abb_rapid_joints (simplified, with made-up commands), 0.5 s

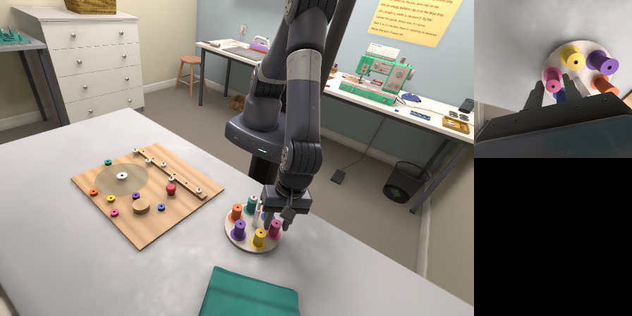R joints -35 49 85 0 47 0, 450 276 48, -1 -1 -100, 59 -81 0, 39. Torso joints 512. Base. Camera 889 354 546, -72 -37 -58, -54 83 14
MoveAbsJ [-35.3,49.4,84.5,-0.2,46.5,-0.4], v10, fine, tool0;
g_MoveTo 39.4;
Set_torso [512.2];
Set_base [0.0,0.0,0.0];

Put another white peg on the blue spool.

MoveAbsJ [-35.3,47.6,84.5,-0.2,48.4,-0.4], v30, fine, tool0;
Set_base [-0.2,0.2,0.0];
